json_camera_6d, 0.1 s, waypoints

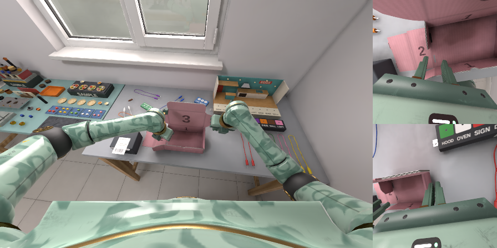R 150 23 635, -14 28 95, 98 16 10, 5. L -111 67 657, 6 39 92, 87 43 -24, 33. Base. Head 0 54. Camera 654, 0 -58 -81
{"right": {"position": [0.150, 0.023, 0.635], "rotation": [0.128, -0.945, 0.299, 0.981, 0.165, 0.099], "gripper": 0.005}, "left": {"position": [-0.111, 0.067, 0.657], "rotation": [0.495, -0.811, 0.313, 0.867, 0.435, -0.244], "gripper": 0.033}, "base": [0.000, 0.000, 0.000], "head": [0.001, 0.950]}

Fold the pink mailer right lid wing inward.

{"right": {"position": [0.180, -0.002, 0.649], "rotation": [0.133, -0.902, 0.411, 0.956, 0.226, 0.186], "gripper": 0.000}, "left": {"position": [-0.110, 0.082, 0.684], "rotation": [0.337, -0.880, 0.336, 0.940, 0.292, -0.178], "gripper": 0.033}, "base": [0.000, 0.000, 0.000], "head": [0.003, 0.949]}
